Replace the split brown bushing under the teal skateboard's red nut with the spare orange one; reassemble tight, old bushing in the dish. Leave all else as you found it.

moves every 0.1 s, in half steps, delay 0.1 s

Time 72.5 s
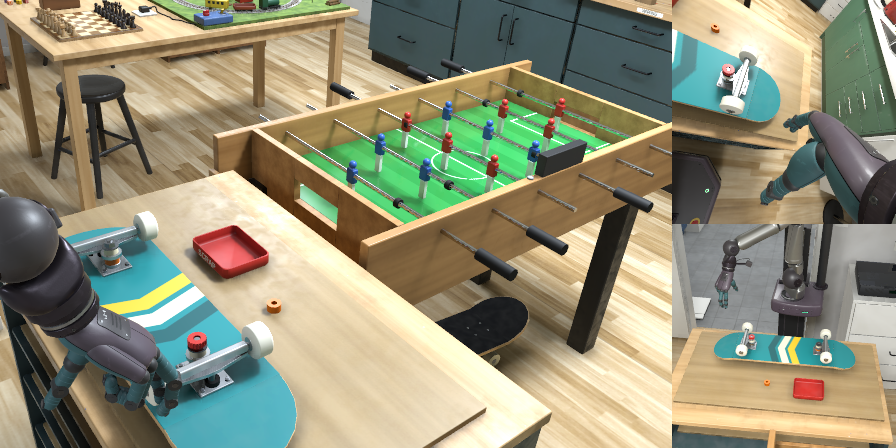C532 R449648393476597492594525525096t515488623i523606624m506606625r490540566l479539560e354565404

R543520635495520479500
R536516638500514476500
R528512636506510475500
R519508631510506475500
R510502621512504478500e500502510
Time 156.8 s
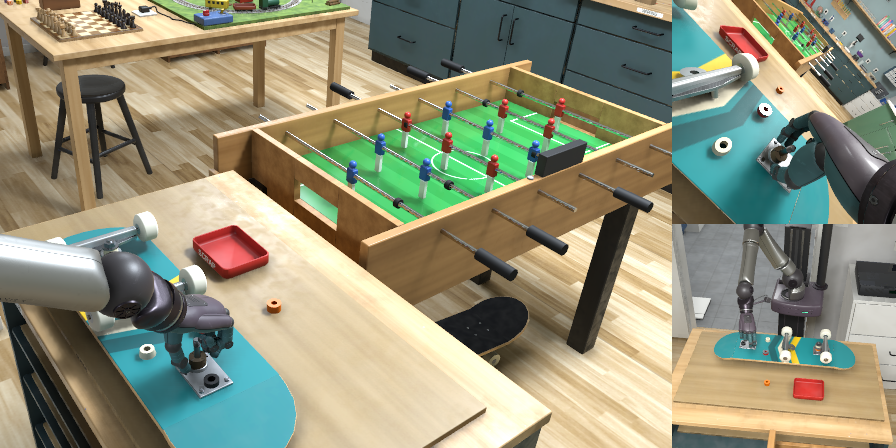C532 R461676440503600503561495579034t515522624i524571626m506571625r490540566l478539560e386582366

Rt500505500i500494500m500495500
hold
Rt500505500i500494500m500495500
Rt500504500i500494500m500495500
Rt500504500i500494500m500495500
Rt500499500m500495500
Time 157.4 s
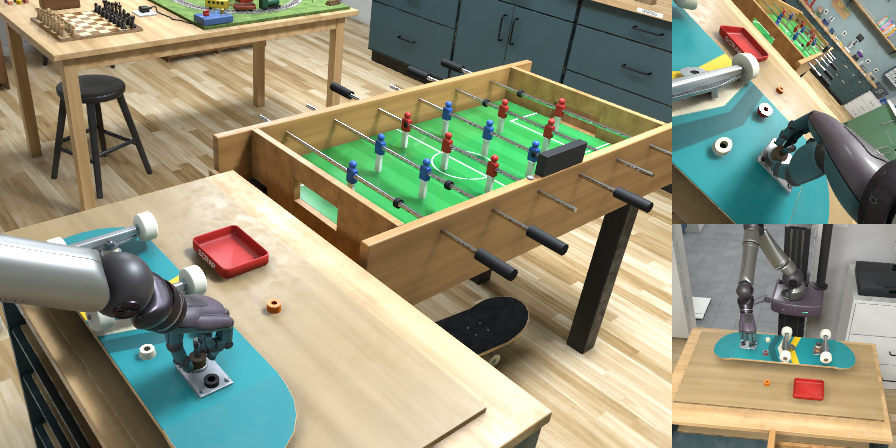C532 R461676440503600503561495579021t515528624i524563626m506564625r490540566l478539560e386582366

Ri500499499m500495500
Rt500502500i500496499m500499500
Rt500509498i499493498m500497498r500500499l501500499
Rt501515497i498491498m499495497r500500497l501500497
hold
Rm500495498r500500497l501500497
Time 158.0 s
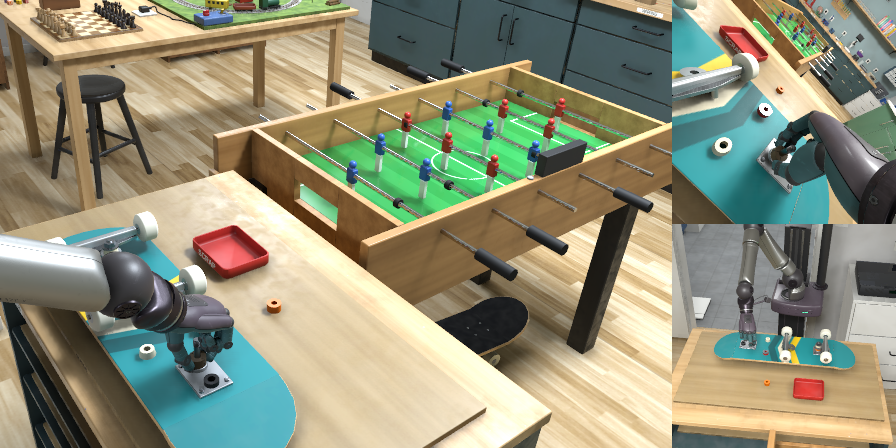C532 R461676440503600503561495579017t515529625i524562626m506560625r490540563l479539557e386582366

R498498500t501512496i499491497r500500497l501501497
R498496500i499490497r500500497
R498494500r500500497l500500498
R498488500r500500497l500500498
R498482500t502514496m499494497l500500498
